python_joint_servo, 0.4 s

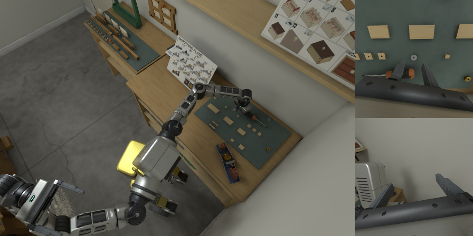R joints 59 146 46 71 -37 115 -159, -39 -273 683, 97 6 -24, 8 -99 7, 110. L joints 56 83 -60 71 -92 85 -142, 374 598 74, 0 0 -100, -77 64 0, 43. Torso joints 438. Base. Camera 314 -164 1321, -23 41 -88, 93 37 -7
right.servo_j([1.033, 2.539, 0.809, 1.237, -0.650, 2.004, -2.769])
right.gripper.move(0.110)
left.servo_j([0.970, 1.452, -1.046, 1.245, -1.609, 1.482, -2.484])
left.gripper.move(0.043)
torso.move(0.438)
base.move(0.000, 0.000, 0.000)

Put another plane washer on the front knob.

left.servo_j([0.961, 1.447, -1.052, 1.241, -1.611, 1.465, -2.481])
base.move(0.000, 0.000, -0.001)
